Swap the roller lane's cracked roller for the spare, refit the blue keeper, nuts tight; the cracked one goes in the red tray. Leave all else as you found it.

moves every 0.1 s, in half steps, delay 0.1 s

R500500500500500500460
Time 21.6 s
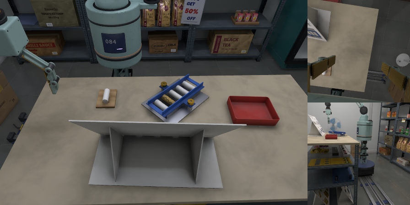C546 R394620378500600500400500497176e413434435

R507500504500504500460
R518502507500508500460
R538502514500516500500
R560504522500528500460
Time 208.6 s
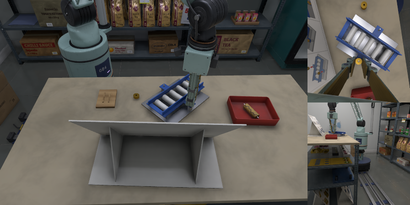C546 R539645397500600500549500587026e472488463

hold
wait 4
R498496499
hold
hold
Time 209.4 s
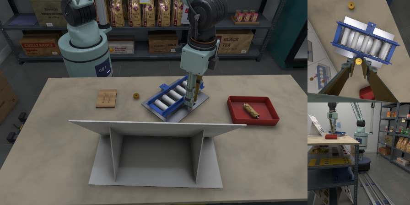C546 R539645397500600500556500583026e472488463

R500500500
hold
R499500502
hold
R499500502500498500510
R500498500500494500506
R498498499500480500500
R498498499500452500500
R500500500502428501500
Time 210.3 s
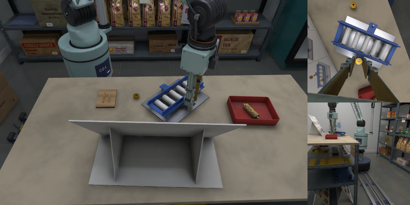C546 R538644397500600500546500589033e472487463

R500500500502418501500
R500500500500418500500
R500500500500418500500
R500500500500418500500
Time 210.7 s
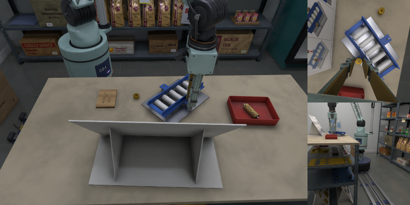C546 R538644397500600500487500599033e472488463

R500502500500418500500
R500500500500418500500
R500500500500418500500
R500500500500418500500
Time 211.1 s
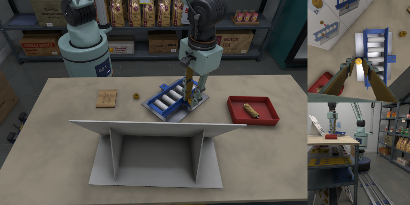C546 R538644397500600500432500573033e472488463

R500500500500418500500
R500500500500418500500
R500500500500418500500
R500500500500420500500
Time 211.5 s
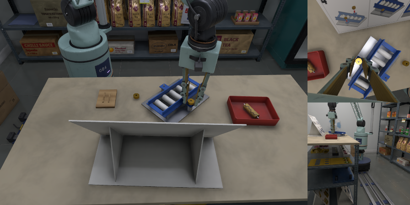C546 R538644397500600500402500520033e472488463

R500500500500420500500
R500500500500418500500
R500500500500418500500
R500500500500418500500
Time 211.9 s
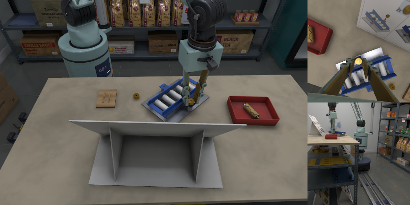C546 R538644397500600500409500459033e472488463

R500500500499418502500
R500500500499418502500
R500500500500418500500
R500500500500418500500
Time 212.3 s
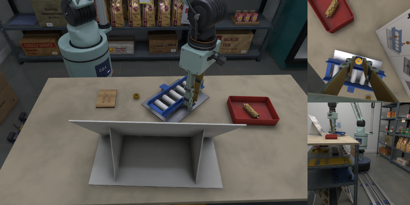C546 R539644397500600499449499414033e472488463

R500500500500420500500
R500500500500420500500
R498500499502418501500
R500500500500418500500
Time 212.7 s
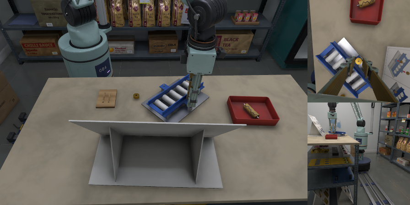C546 R538644397500600500508500400033e472488463

R500500500500418500500
R499498502500418500500
R500500500500418500500
R500500500500418500500
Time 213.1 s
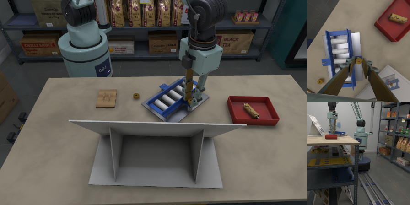C546 R538644397500600500565500424033e472488463

R500500500500418500500
R500500500500418500500
R500500500500420500500
R500500500500420500500
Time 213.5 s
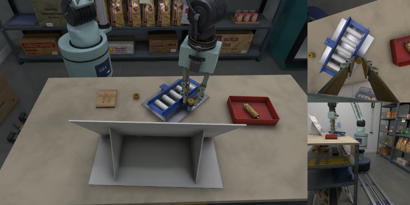C546 R538644397500600500597500476033e472488463

R500500500500418500500
R500500500500418500500
R500500500500418500500
R500500500500434500500
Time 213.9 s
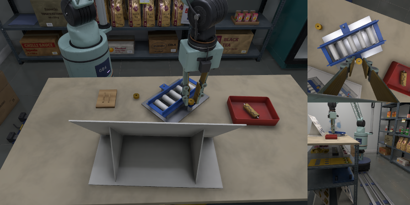C546 R538644397500600500593500536033e472488463

R500500500500466500500
hold
hold
hold
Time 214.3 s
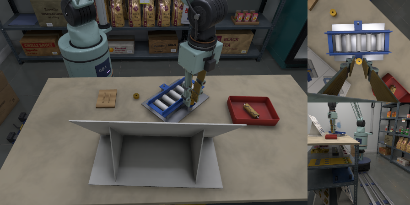C546 R538644397500600500582500557033e472488463

hold
R500502500
hold
hold
hold
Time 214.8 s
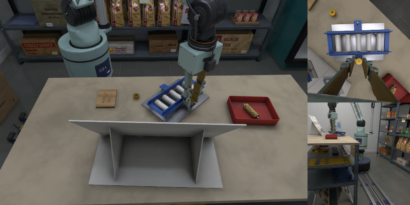C546 R538645397500600500583500556033e472488463

R500500500500506500487
R500500500500516500500
R500500500500542500500
R500500500500568500500
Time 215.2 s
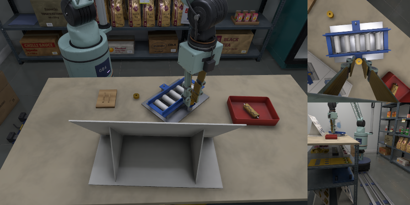C546 R539645397500600500590500543027e472488463

R498500499500580500500
R498500499500584500500
R498500499500584500492
R498500499500582500500
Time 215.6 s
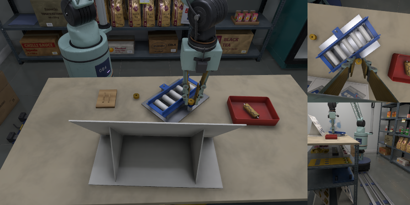C546 R539645397500600500599500483026e472488463

R498500499500582500500
R498500499500582500500
R498500499500582500500
R498500499500582500500
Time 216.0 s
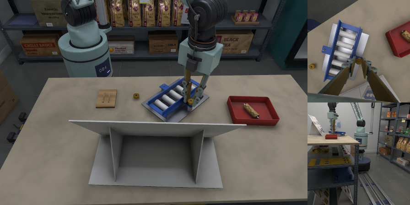C546 R539645397500600500571500429026e472488463

R498500499500582500500
R498500499500582500500
R498500499500582500500
R498500499500582500500
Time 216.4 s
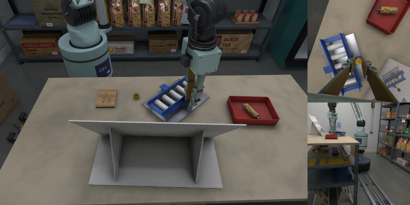C546 R539645397500600500516500401026e472488463

R498500499500582500500
R498500499500582500500
R497500500500582500500
R497500500500582500500
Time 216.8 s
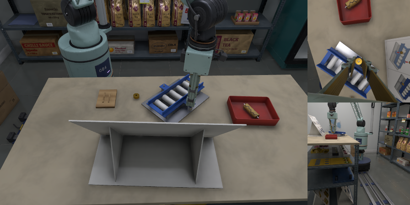C546 R539645397500600500456500410026e472488463

R497500500500582500500
R498500499500582500500
R498500499500582500500
R498500499500582500500
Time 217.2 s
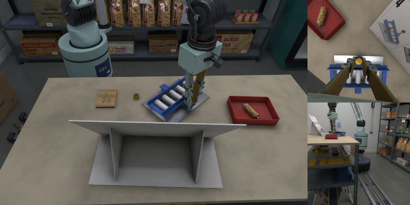C546 R539645397500600500412500452026e472488463

R498500499500582500500
R500500500500582500500
R500498500500582500500
R498498499500582500500
